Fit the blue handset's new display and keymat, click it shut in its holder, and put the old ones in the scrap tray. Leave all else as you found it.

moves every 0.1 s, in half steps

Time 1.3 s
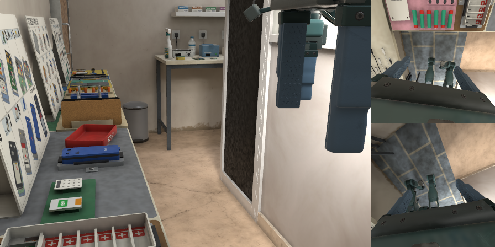C515 R550533421500600499497501600110e591489483 L524518319500600501498499600110e584478276

hold
B501499499
B502496497
B504492494
B507488491
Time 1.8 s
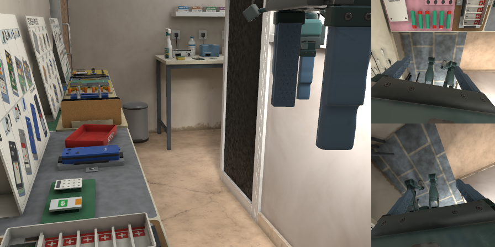C515 R550533423500600499498501600110e591489485 L523518321500600501499499600110e583478278

B510484488
B512480486
B513476483
B515473480
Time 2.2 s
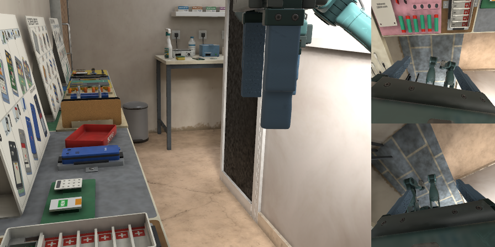C515 R547533435500600499502501600110e591489495 L516518334500600501503499600110e574478288

B516470478
B518467477
B519465475
B521463473
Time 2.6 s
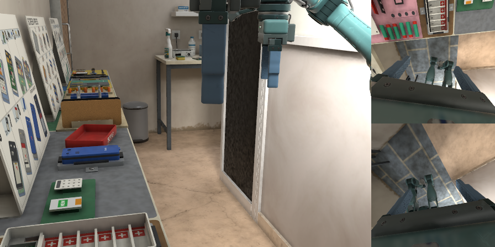C515 R544533454500600499509501600110e592489511 L506518356500600501509499600110e561478307

B521462472
B522460471
B522460471
B522459470
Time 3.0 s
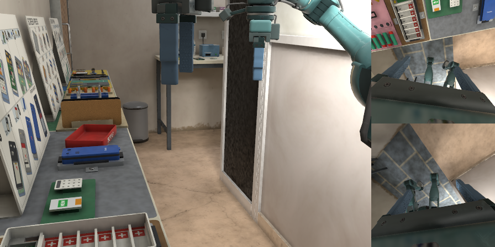C515 R542533478500600499517501599110e595489531 L496518384500600501518499598110e547478330

B522460471
B522460471
B521461472
B520463473
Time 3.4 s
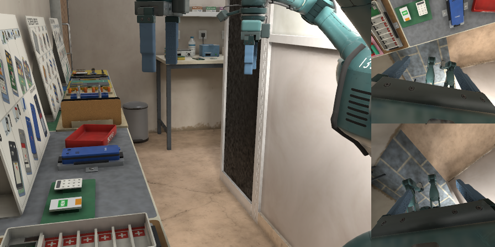C515 R542533503500600499525501597110e600489551 L489518413500600501526499597110e535478355

B519465474
B518467476
B517469478
B516473480
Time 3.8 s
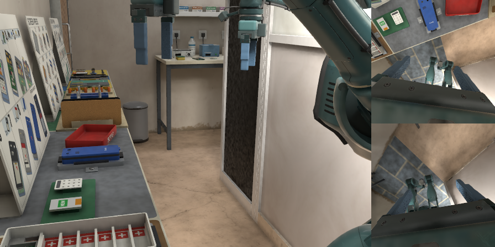C515 R544533524500600499532501595110e605489568 L484518437500600501533499595110e526478376

B514476482
B512480485
B509483488
B507487491
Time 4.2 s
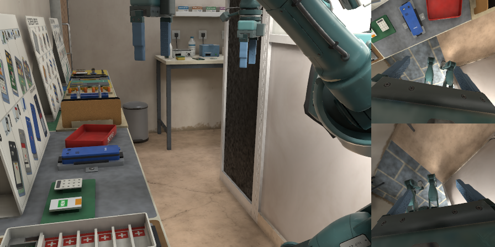C515 R546533537500600499537501593110e608489578 L482518453500600501537499593110e521478390

B505491493
B503495496
hold
hold
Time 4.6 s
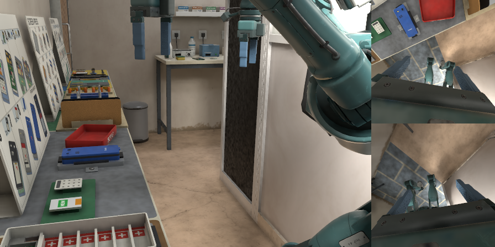C515 R547533541500600499538501593110e610489581 L482518458500600501538499592110e520478394

hold
hold
hold
R487504492499496506470 L493508493500494500462
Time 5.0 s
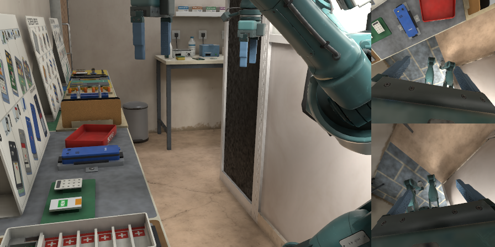C515 R547533540499600499538501593110e610489581 L482518458500600501538499593109e520478394

R471508482496490517500 L484516486500488500500
R448514465492482529500 L470532474500480500500
R428518452490476542500 L460542464500472500500
R415520444489472548500e485514506 L453552457500466500500
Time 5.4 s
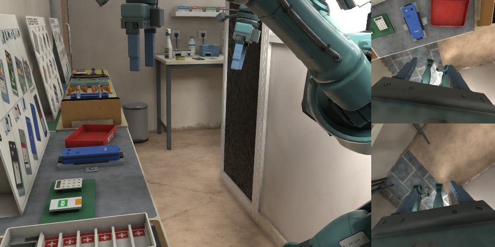C515 R535536532477597492523513597080e607491582 L475525452500600501522499598073e518481391

R410520441488470552500e483518507 L450554453498464500500
R408518439488468554500e479524507 L450554453498462500500e482536476
R408516437488468554500e473528508 L449554455500462500500e480540477
R410516437488468554500e467530507 L449560455500462500500e478548475
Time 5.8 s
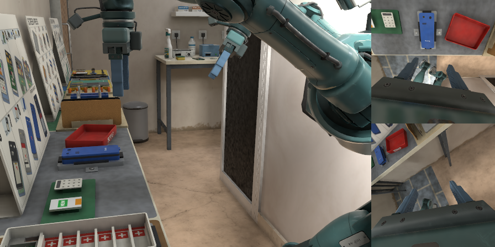C515 R516539519447581476493525597080e603495583 L464537442501600500495500600072e515487387

R412516436488468554500e462534506 L453568457500466502500
R414516438488470554500e456538503 L462578465498472502500e481548479
R414512438488470554500 L472582474498480500500e481550483
R414512438486468553500 L484568486500490500500e486538488
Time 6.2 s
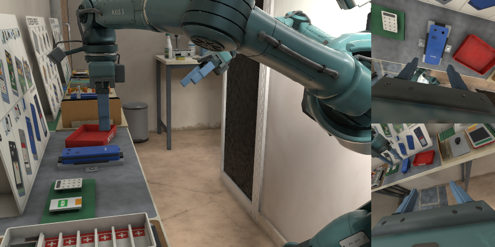C515 R499542506429554455462524589080e593503583 L457553435500600500476500597072e510497382

R416514438488468552500 L495546495
R420512437488470554500 L500522500
R422512437488470554500
R425512443488470552500
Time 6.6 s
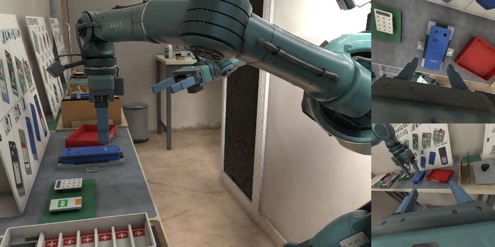C515 R482545493427521435436513576080e578521581 L457558435500600500476500597072e510500381

R431512446489472548500
R449510459492478538500
R466508473494486525500
hold
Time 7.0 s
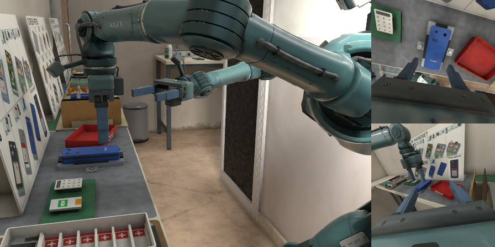C515 R473547485435501424424500565080e568536573 L457557435500600500476500597072e510500381

R495502497
hold
hold
L500508502500498500492
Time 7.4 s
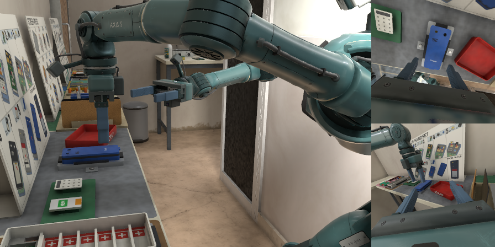C515 R473547485434500424424500566080e568537573 L457557435500600500476500597071e510500381

L502518502
L502532502
L500538502
L500532502
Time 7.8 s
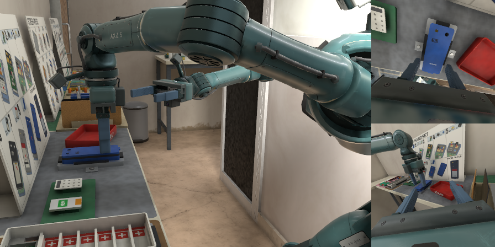C515 R473547485434500425425500566080e568537573 L457564435500600500475500597064e509503381

L500520500
L500508500
L500504500
hold
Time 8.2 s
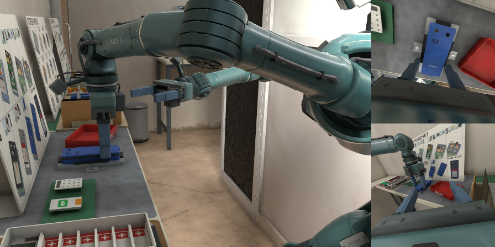C515 R473547485434500425425500566080e568537573 L457566435500600500475500597064e508504381

L500500500500500500473
hold
hold
hold
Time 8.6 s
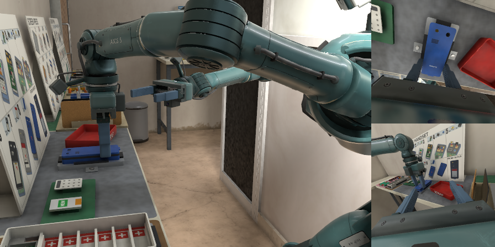C515 R473547485434500425425500566080e568537573 L457566435500600500475500597050e508504381

hold
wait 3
L501484506500498500500
L504468514500494500500
L511450543500484500500e501470530
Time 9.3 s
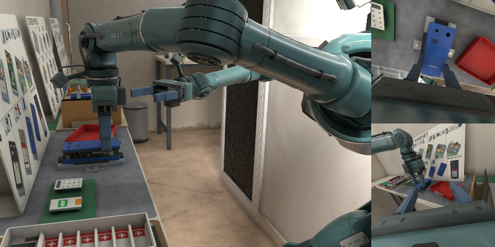C515 R473547485434500425425500566080e568537573 L458562437500600500472500596050e508503382

L516442568500472500500e498462551
L519440586500464500500e498462565
L520444592500462502500e499466571
L520452594500460502500e499470577
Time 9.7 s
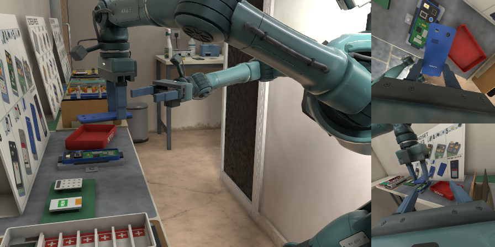C515 R473547485434500425425500566080e568537573 L462550455500600500449500586050e508495394

L521458596500460500500e502476579
L520466594500462500500e504482580
L519474588500466500500e505488576
L516482566500474502500e507492558
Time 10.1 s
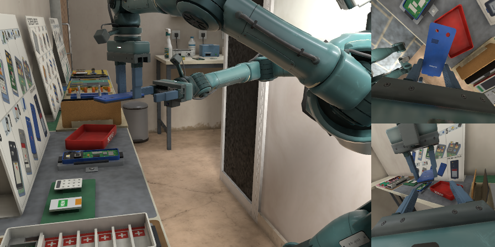C515 R473547485434500425425500566080e568537573 L466543474500600499428501569050e508491411

L511490543502482502500e505494536
L505496519502490500500
L501498508
hold
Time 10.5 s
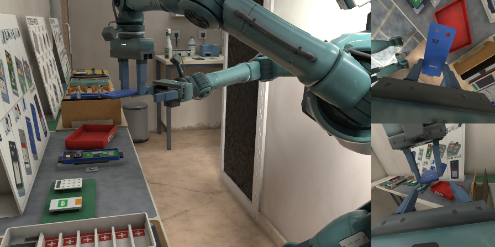C515 R473547485434500425425500566080e568537573 L467542478500600500424500564050e509490416

hold
L500500498
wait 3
L502500484500494500500
L502502461500488500500
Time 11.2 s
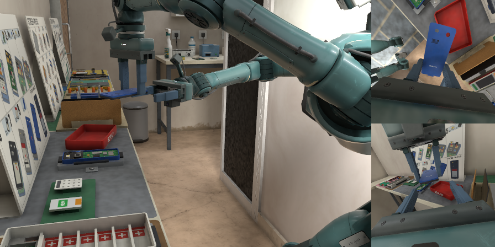C515 R473547485434500425425500566080e568537573 L467542477500600500423500564050e509490415

L503504429500478500500
L506506404500470500500
L508510390500466500500
L507512388500466500500e514512395
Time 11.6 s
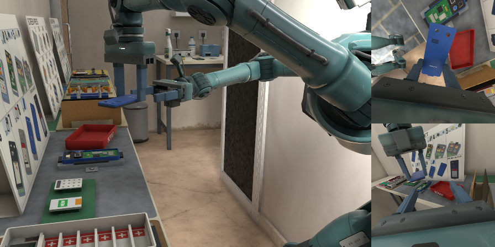C515 R473547485434500424424500566080e568537573 L468544459500600501412499547050e511489397

L507522388498466500500e515522399
L508532392498466500500e515538401
L507544396500466498500e518544406
L505554400500468498500e521548414
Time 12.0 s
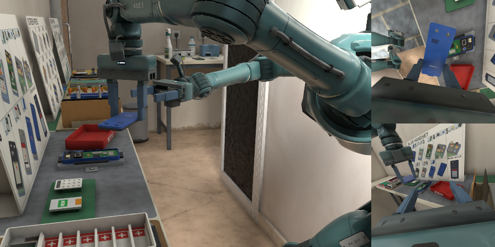C515 R473547485434500424424500566080e568537573 L470550436500600500403500524050e514496376

L505560402498470500500e524556418
L507564410498472500500
L504566435500480500500
L503564463500488500500
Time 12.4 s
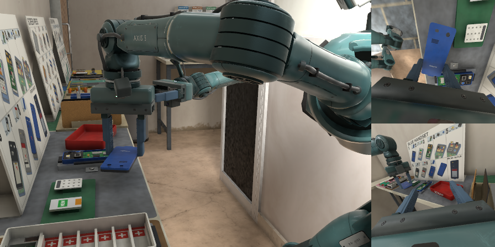C515 R473547485434500424424500566080e568537573 L471563418500600500400500505050e519507361

L502548486e500530488
L499528496e497524494
L500512500
L500502500500500500510
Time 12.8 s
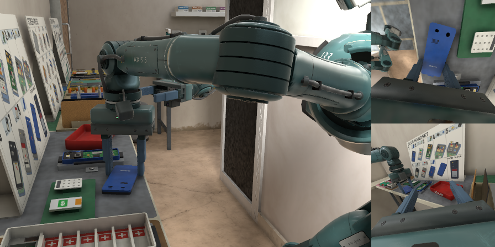C515 R473547485434500425425500566080e568537573 L471570416500600500400500503050e519511359

L500500500500500500509
L500500500
hold
hold
hold
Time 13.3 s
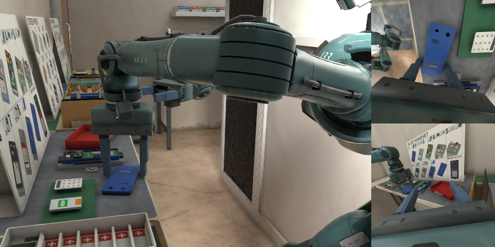C515 R473547485434500425425500566080e568537573 L471570416500600500400500503059e519511359

L500484500
L498468502500504500508
L487456510500520500500
L477454520500542500500
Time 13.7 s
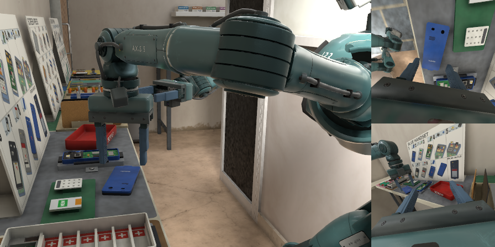C515 R473547485434500425425500566080e568537573 L469564418500600500401500513067e519510360

L466468527500558500500
L460486532500568498500
L458498533498572498500e471490547
L458498533500572500500e473490547
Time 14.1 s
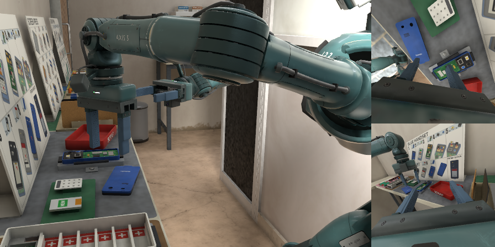C515 R473547485434500425425500566080e568537573 L461561424500600499418501558067e513507369

L458496533500572500500e475496546
L458496533500572500500e475500548
L458498533500572500500e477502548
L462500530500566500500e482502543
